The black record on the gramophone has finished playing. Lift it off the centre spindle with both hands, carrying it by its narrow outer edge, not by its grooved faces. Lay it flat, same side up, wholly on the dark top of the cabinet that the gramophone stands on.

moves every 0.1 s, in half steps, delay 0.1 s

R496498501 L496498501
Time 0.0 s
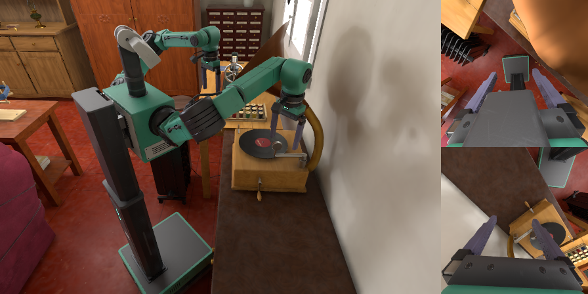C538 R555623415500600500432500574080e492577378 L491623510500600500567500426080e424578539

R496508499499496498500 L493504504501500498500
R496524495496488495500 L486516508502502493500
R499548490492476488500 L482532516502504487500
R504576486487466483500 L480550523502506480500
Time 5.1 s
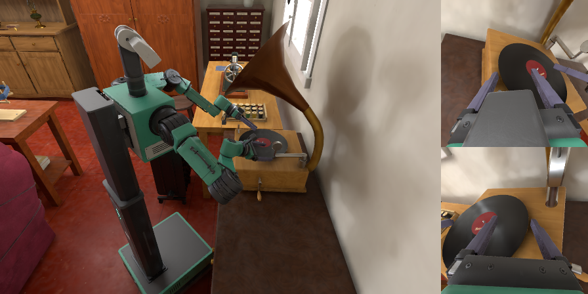C538 R559686480579544542528533410074e506643384 L550685527579545458481452414074e437623542

hold
hold
hold
R495496506
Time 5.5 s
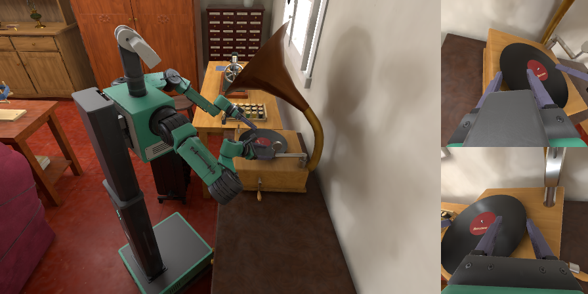C538 R559686479579545541528533410055e506643384 L550685528579545459482453414054e437623542

hold
hold
hold
R495490506 L497490490498502499500
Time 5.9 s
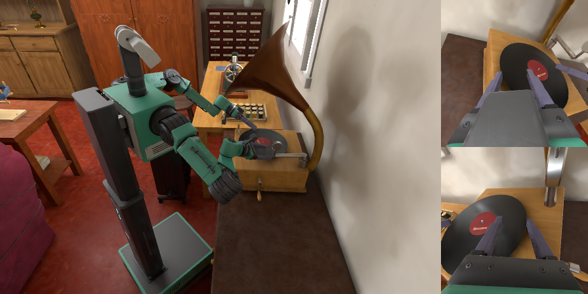C538 R559686479580545541528533410055e506643384 L550685528579545459482453414054e437623542

R495484506 L497484490
R495478506 L497480490
R495476504 L497478490
R497480503 L497480490
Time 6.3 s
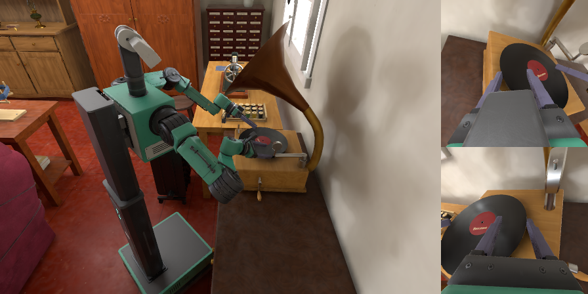C538 R559684479580545541528533410055e507642384 L550682528579545459482453414054e437621543

R497486505 L497486490
R497490505
hold
hold
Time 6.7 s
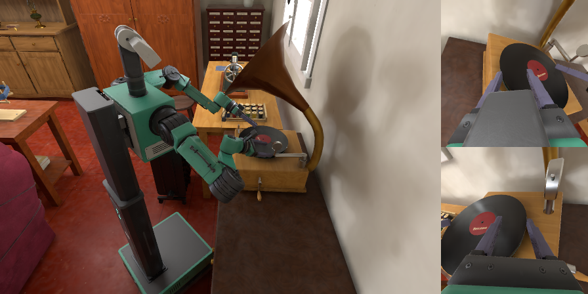C538 R559682479580545541528533410055e507641383 L550681528579545459482453414054e436619544

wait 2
Le498512499
hold
R493494504 L495496491e498518501
R492494500 L492496488e494512502
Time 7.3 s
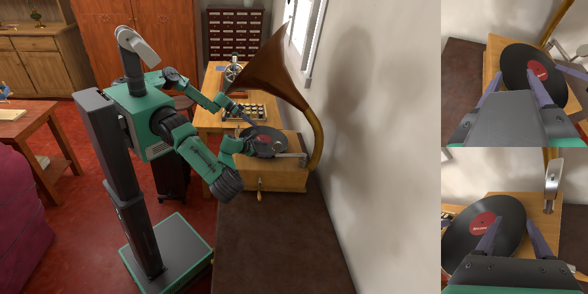C538 R559682479580545541528533410055e507641383 L550681528579545459482453414054e436621544

R490496495502496499500 L488498481498500499500
R487496485504494499500 L483498472498498499500
R484498475504492499500 L480500460498498499500
R486498469502490501500 L477498453498496499500
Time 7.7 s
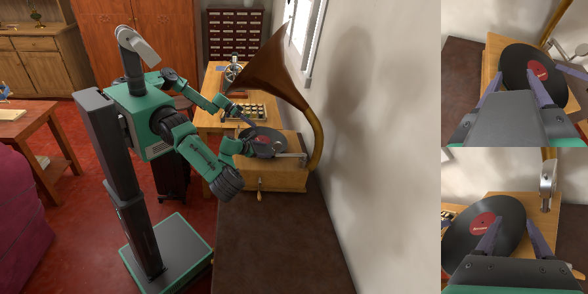C538 R558682477579544542529533410055e507636381 L548681526580545460483453414054e432623546

R489496464502488501500 L480498448498496501500
R493496462502488501500 L484496446499496498500
R495496464502490501500 L488496447499496498500
R499496463502492499500 L490496447498496499500
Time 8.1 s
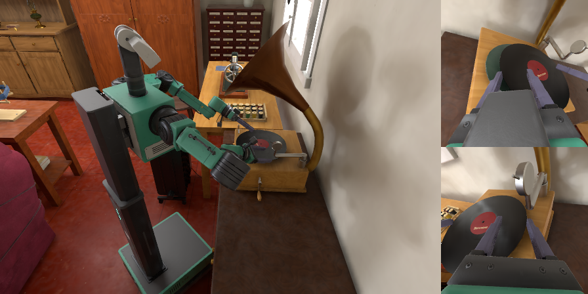C538 R557682468576544548535534413055e510617378 L544681517582545464488453413054e426629548

R500498458502492499500 L493496442498498499500
R501496454502490501500 L494496437498498499500
R501496448502492501500 L494496433498496499500
R502496443502494499500 L495494426
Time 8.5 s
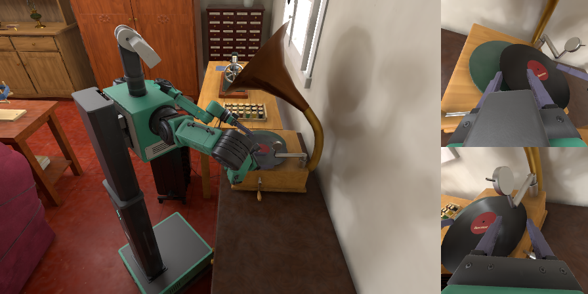C538 R557682458573544552540535415055e510600380 L543681506583545468492453412054e424637546

R501494435502494499500 L497494420498498499500
R501494427 L498494411
R498496417 L496494405
R492496412500500500500 L497494401497504497500
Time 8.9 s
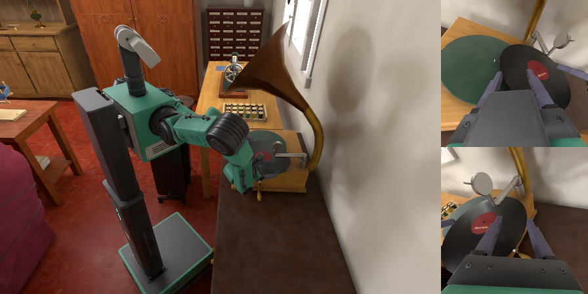C538 R558681443571544555542535417055e507590381 L542681491584546470495453412055e426647540

R488496412500502500500 L495494399497506497500
R486496410500504500500 L493494400498508499500
R481498410500508500500 L493494400498510501500
R475498411501510502500 L493494402498512501500
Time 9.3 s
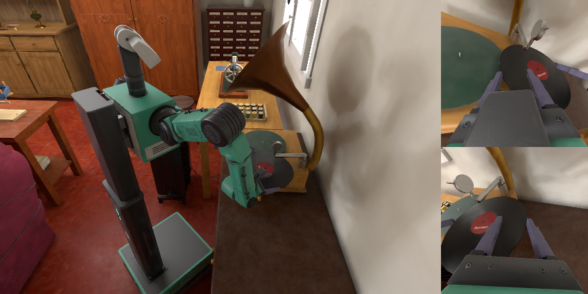C538 R557681423572544553541535415055e504584383 L542681471583545468492453412054e430653531

R473496412501510502500 L490494403496512501500
R470496413501512502500 L488494403496514501500
R467498412499512502500 L486494404497516503500e533494463
R463498413499514502500 L484496405497516503500e533490463
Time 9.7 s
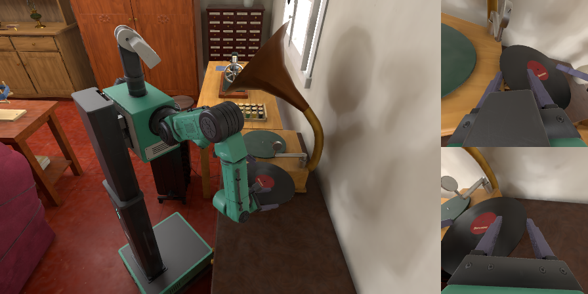C538 R552681403576546546532534412055e503582383 L541680451580546462487452413054e436655522

R464498415501514502500 L484496407497516503500
R465498419501512502500 L483496409497516503500
R468498428501510502500 L483494417498514501500
R474498441500508500500 L485496429498510501500
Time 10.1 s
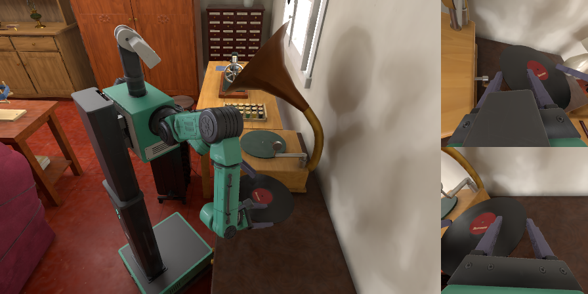C538 R544681383579548537522534408055e503584381 L538680432574548454479451415054e442654513

R481496458502504499500 L488496445
R488496474502502499500 L491494463498506499500
R493498490 L493494477
hold
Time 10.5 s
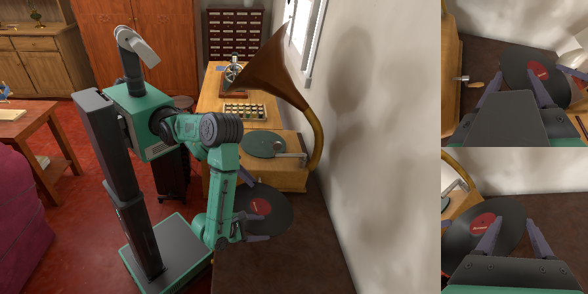C538 R541681372581549533518534407055e503586380 L536680422572549451476451416054e444654507

R497498505
hold
hold
R497500505 L496500493
R497510505e500514500 L496508493e506508498
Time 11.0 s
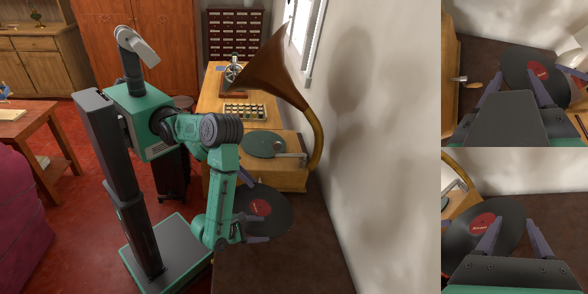C538 R541681371581549533517533407055e503586380 L536680421572549450475451416054e445654506

R497522505e500528500 L496520493e506522498
R497534505e500538500 L496532493e503536497
R497544505e501548498 L496542493e500544494
R497552505e503556495 L496550493e498548492
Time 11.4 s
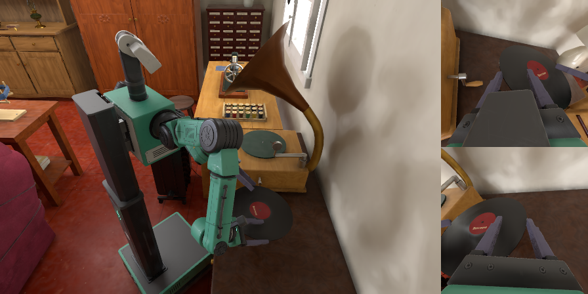C538 R541686371581549533517533407055e503592380 L536685421572549450475451416054e445659507

R497546505e501550498 L496544493e498544494
R498538507e499542498 L496536493e501540496
R498536507e500540500 L494534495e501538496
R496536507e500540500 L494532495e501538498
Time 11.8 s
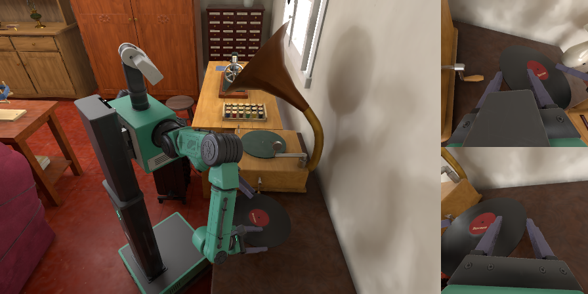C538 R541697371581549533517533407055e503602379 L536696421572549450475451416055e444669506

R497536505e500542500 L496534493e503538495
R497536505e500542500 L498534492e503538495
R497536505e500542500 L496534493e503538495
R497538505e500542500 L496536493e501540496
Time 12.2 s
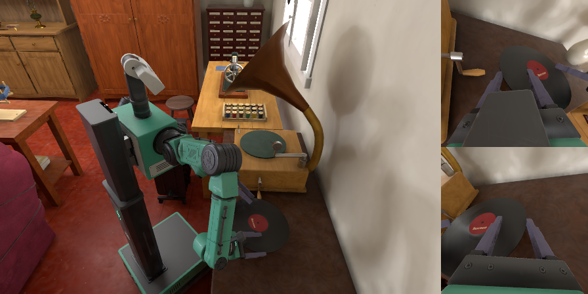C538 R541706371581549532517533407055e503611379 L536705421572549450475451416055e444677506

R498538507e500542500 L496536495e501540496
R496536507e500542500 L496534495e503538497
R497536505e500542500 L496534493e503538497
R497532505e499538502 L496528493e503538497
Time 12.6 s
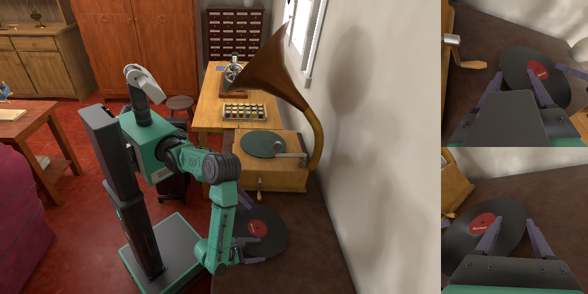C538 R541715371581549532517533407055e503620379 L536714421572549450475451416055e444686506

R497520505e499526504 L496518493e506530498
hold
R498500507
hold
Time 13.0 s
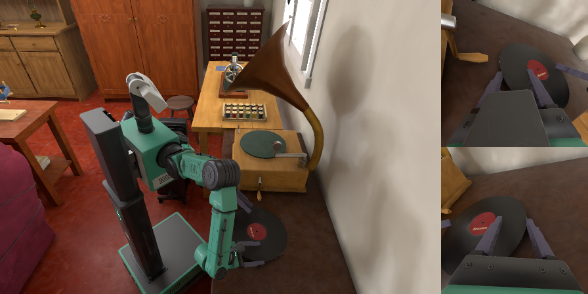C538 R541720371581549533517533407055e503625380 L536719421572549450475451416054e445692507

hold
hold
R497500505502498499519 L496498493498502501519
R495498506502498499525 L496498493498502501525
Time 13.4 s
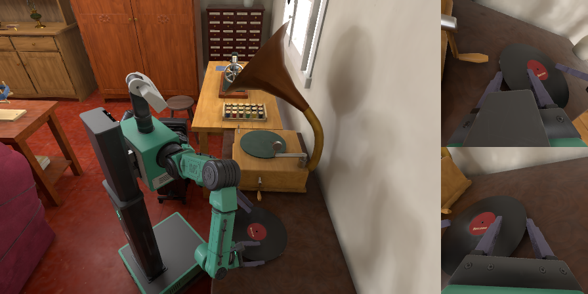C538 R541720371581549533517533407055e503625380 L536719421572549451476451416054e445692507

R495490506 L496490495498502499500
R496480499 L498484507
R489458497 L490460509
R476438490500500500500 L478440517
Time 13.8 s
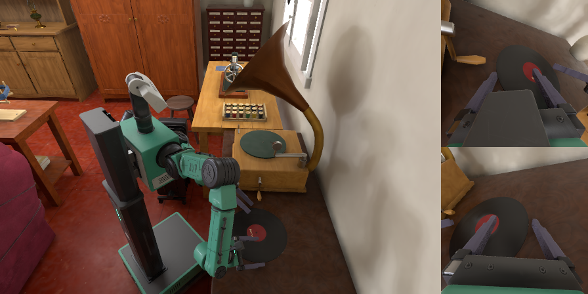C538 R540717372581549533518534408080e503624380 L535716420572548449475450417079e445692507

R456426484 L460426527
R441426478 L448426535
R447442478 L453442531e493482546
R461464482 L465464523
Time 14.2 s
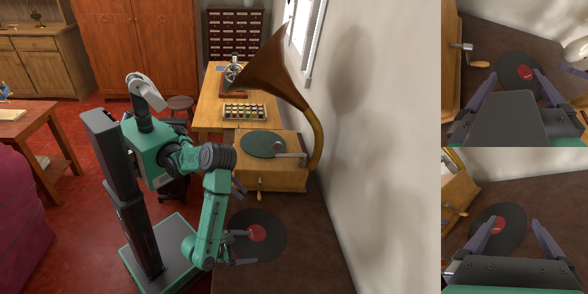C538 R530702368581549533517534407080e500615386 L527700426572548449474450417079e445688516

R480484489 L483482512
R493494498
L498500501
hold
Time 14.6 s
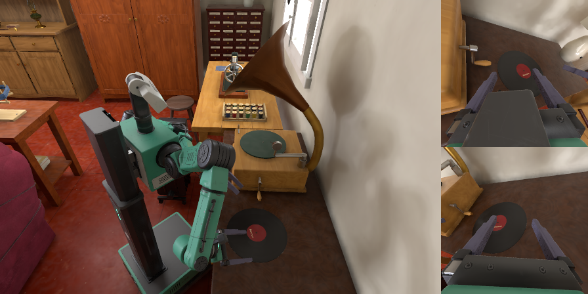C538 R527699366581549533518534408080e499614386 L524697429572548449475450417079e444686520

hold
hold
hold
hold
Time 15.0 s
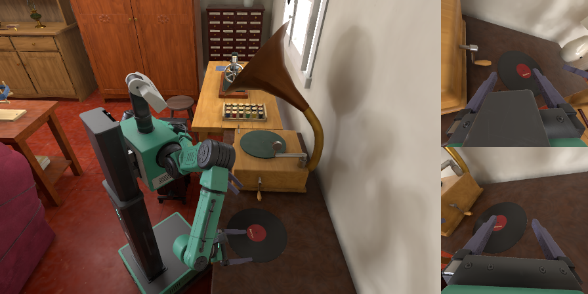C538 R527699366581549533518534408080e499614386 L524697429572548449475450417079e444686521

hold
hold
hold
hold
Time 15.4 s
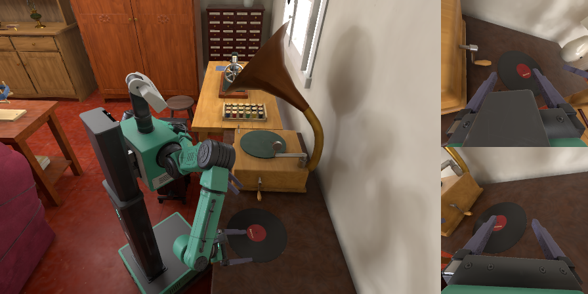C538 R527699366581549534518534408080e499614386 L524697429572548449475450417079e444686521

done
